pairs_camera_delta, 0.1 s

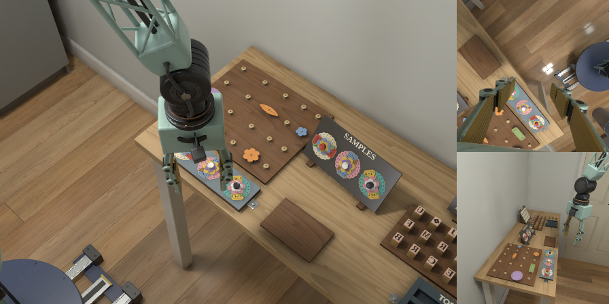R -61 62 1181, 3 57 82, -100 6 0, 85. Base. Camera 1185, -1 -58 -81

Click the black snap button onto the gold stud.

position x=-8 y=+7 z=-5 rotation rx=-0.5 ry=-0.8 rz=+0.6 grip=+35 | base forward=+0 left=+0 turn_left=+0.0
